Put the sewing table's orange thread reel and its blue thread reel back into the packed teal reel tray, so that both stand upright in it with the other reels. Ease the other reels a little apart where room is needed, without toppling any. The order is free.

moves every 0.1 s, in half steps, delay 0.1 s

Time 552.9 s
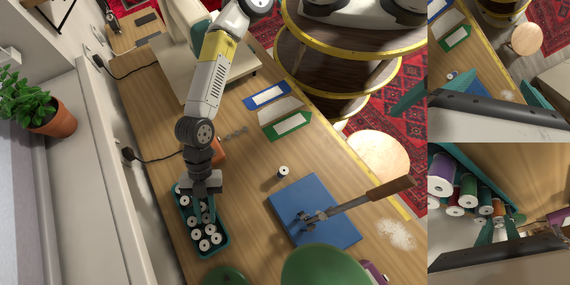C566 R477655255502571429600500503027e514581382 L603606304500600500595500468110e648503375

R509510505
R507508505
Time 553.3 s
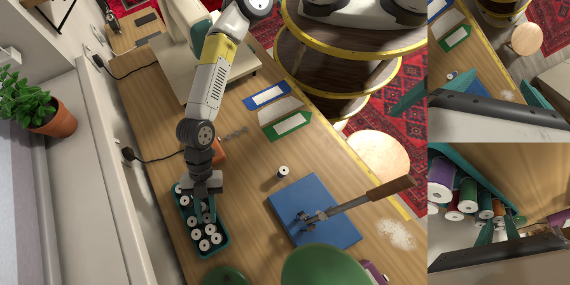C566 R478657255502571429600500503027e514582382 L603606304500600500595500468110e648503375

hold
R506498504500500500510
R506498504500500500505
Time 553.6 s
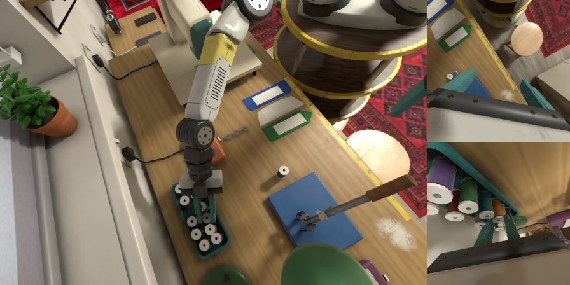C566 R478657255502571429600500503027e514582382 L603606304500600500595500468110e648503375

hold
hold
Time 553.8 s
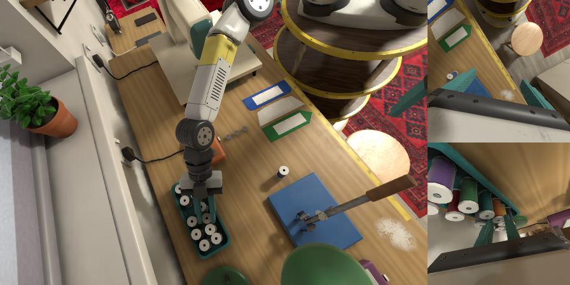C566 R478657255502571429600500503027e514583381 L603606304500600500595500468110e648503375

hold
hold
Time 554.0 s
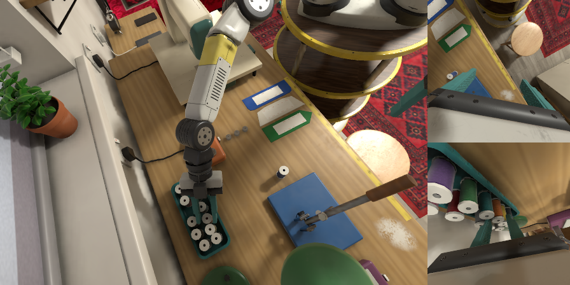C566 R478657255502571429600500503032e514583381 L603606304500600500595500468110e648503375

R507496505
R507484505
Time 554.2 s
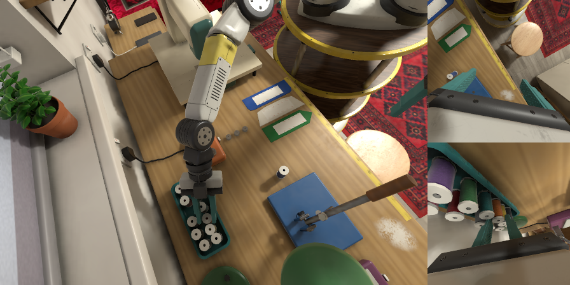C566 R478657255502571429600500503032e514583381 L603606304500600500595500468110e648503375

R505472506
R506464508
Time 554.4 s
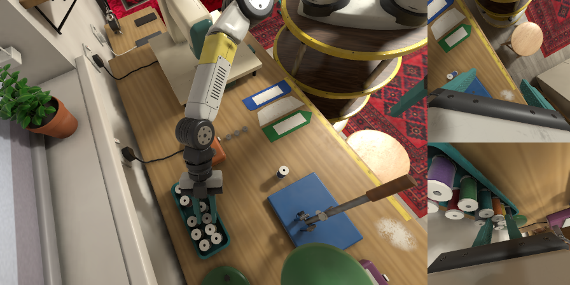C566 R478654255502571429600500503032e514581382 L603606304500600500595500468110e648503375

R505460511
R506452517
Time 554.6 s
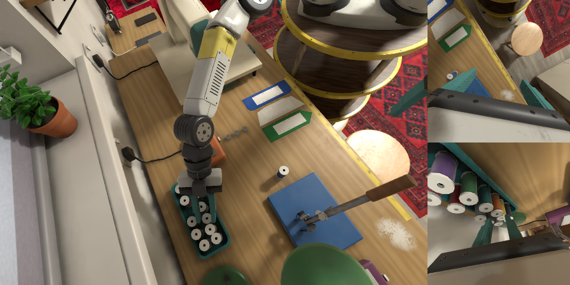C566 R478651256502571429600500503032e514579382 L603606304500600500595500468110e648503375

R504448522
R502456521
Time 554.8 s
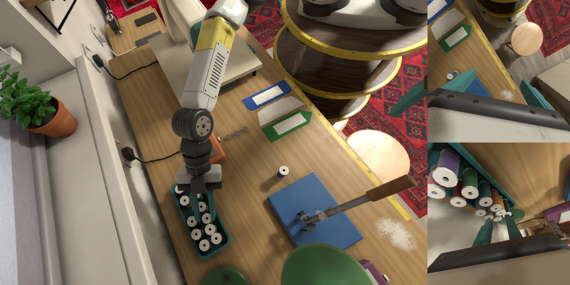C566 R478645258502571429600500502032e512571386 L603606304500600500595500468110e648503375

R503468516
R507482510
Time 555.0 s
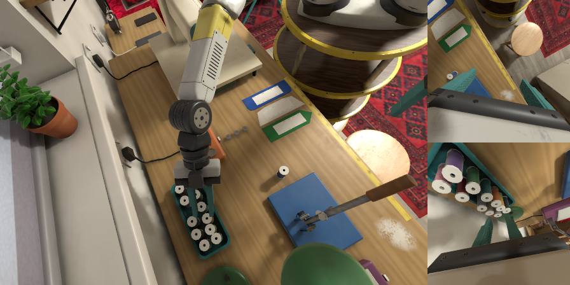C566 R477642259502571429600500503032e511568387 L604606304500600500595500468110e648503375

hold
hold
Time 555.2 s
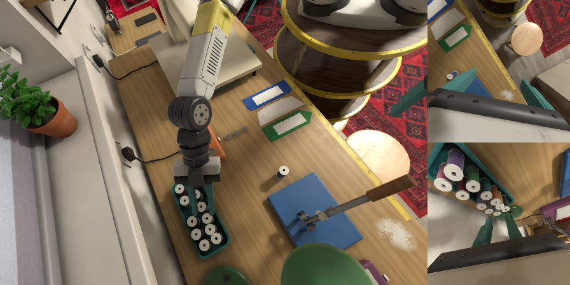C566 R478641260502571429600500503032e511567388 L604606304500600500595500468110e648503375

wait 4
R504500505
hold
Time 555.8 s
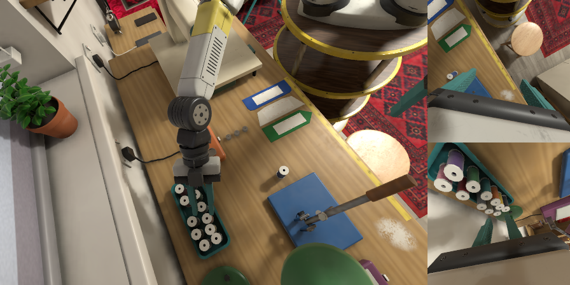C566 R478641260502571429600500503032e511567388 L603606304500600500595500468110e648503375

hold
hold
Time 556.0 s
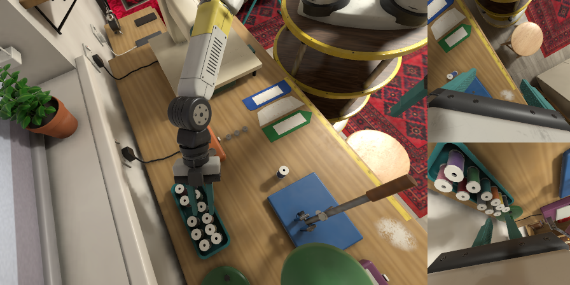C566 R478641260502571429600500503032e511568388 L603606304500600500595500468110e648503375

R520498510501502502503
R538498519501504502506
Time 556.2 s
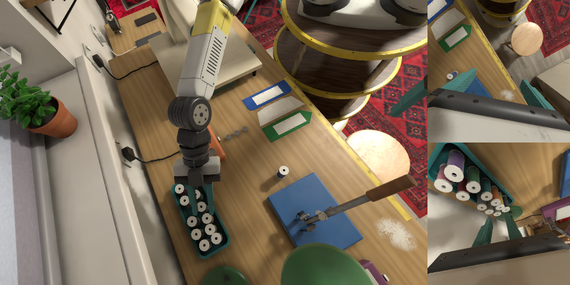C566 R479641260501571430600500502032e511566388 L603606304500600500595500468110e648503375

R559494529500506500500
R575496539500510500511
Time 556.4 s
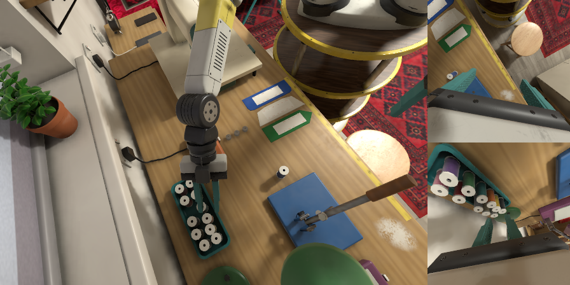C566 R483641262500571429600500501033e511562389 L604606304500600500595500468110e648503375

R586498545500510500500
R592498547500510500505
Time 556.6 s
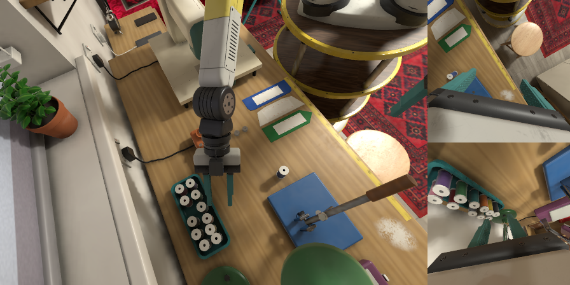C566 R491641267497571429600500496043e513553392 L604606304500600500595500468110e648503375

R592500549500510500500
R594498548500510500505
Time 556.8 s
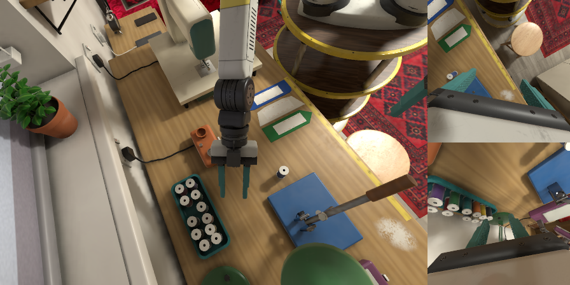C566 R501641272495570429600500493048e519543392 L604606304500600500595500468110e648503375

R592500549502512499500
R590502548502512499503
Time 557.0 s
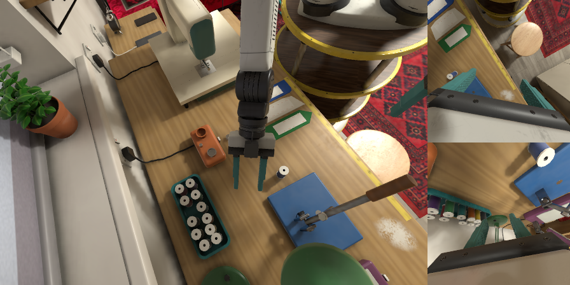C566 R513640278491570429599500487053e532530390 L603606304500600500595500468110e648503375

R589512546501512502500
R586524545501512502500
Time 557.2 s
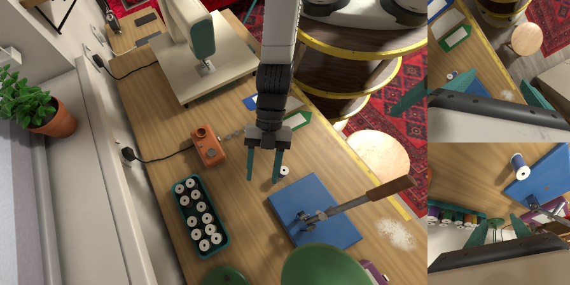C566 R520641282489570430599500484056e537527389 L604606304500600500595500468110e648503375

R580536541503510501500
R567546537502506499500
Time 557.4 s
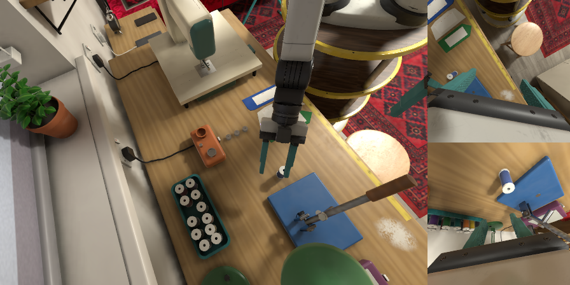C566 R529644287486570430598500480056e547523386 L604606304500600500595500468110e648503375

R549540527500504500500
R531528518500504500500
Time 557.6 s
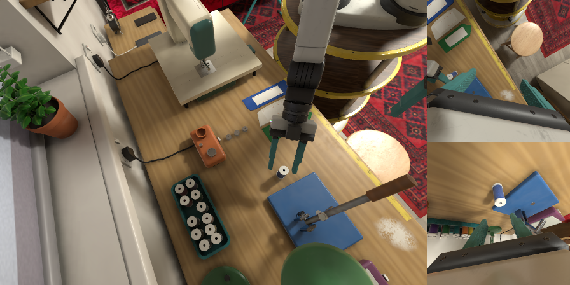C566 R535649290485571431597500478056e552523383 L603606304500600500595500468110e648503375

R519514506
R508506503
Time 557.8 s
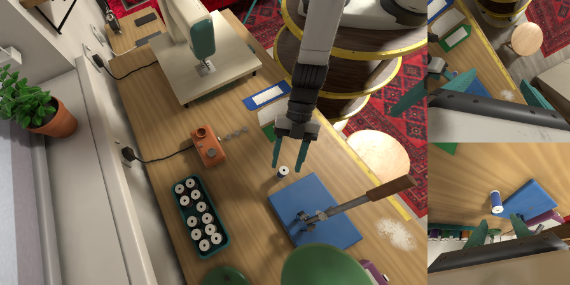C566 R538651291484571431597500477056e554524381 L603606304500600500595500468110e648503375

hold
hold
R502508499501500502497
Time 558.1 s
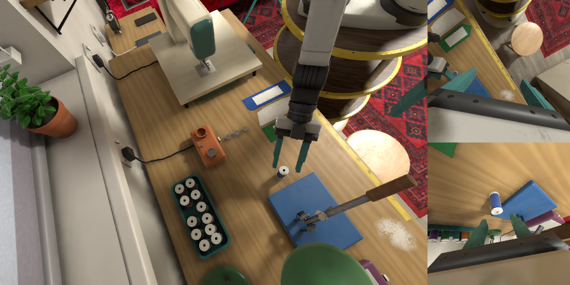C566 R538652291484571431597500477056e555524380 L604606304500600500595500468110e648503375

R501516497
R503520496
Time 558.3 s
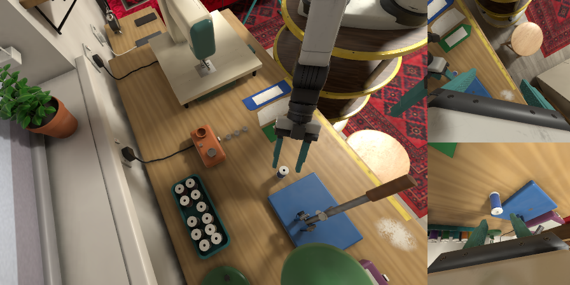C566 R538653291483571432597500477056e555526379 L604606304500600500595500468110e648503375

R501520497
R501520497500500500495
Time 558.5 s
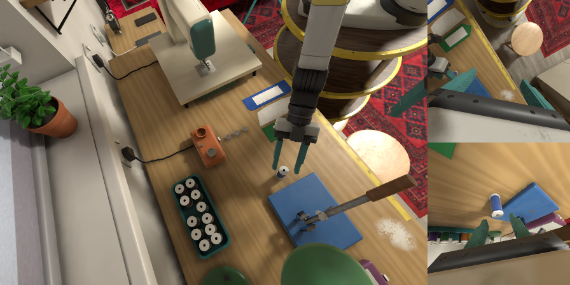C566 R538654291483571432597500476053e555527378 L604606304500600500595500468110e648503375

R501518497e476530487
Re478524491
